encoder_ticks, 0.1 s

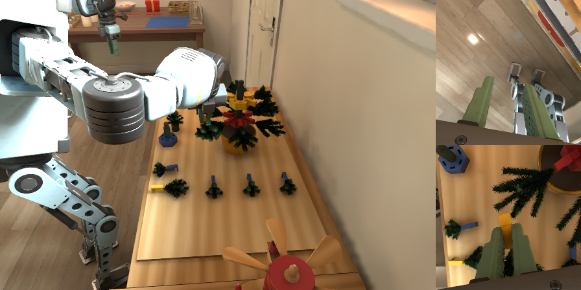R joints 87 86 -77 115 -82 70 -39, 397 -401 220, 13 30 -95, 91 -42 0, 11. L joints 96 61 -78 126 -93 95 66, 377 266 245, -1 0 -100, 3 -100 0, 34. Torso joints 477. Base. Camera -39 -1031 700, 49 63 -61, 79 -61 0
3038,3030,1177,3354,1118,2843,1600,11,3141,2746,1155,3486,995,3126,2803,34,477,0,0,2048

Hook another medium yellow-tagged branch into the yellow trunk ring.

3105,2950,1155,3331,1029,2850,1928,0,3137,2746,1153,3484,993,3123,2801,34,478,0,0,2048
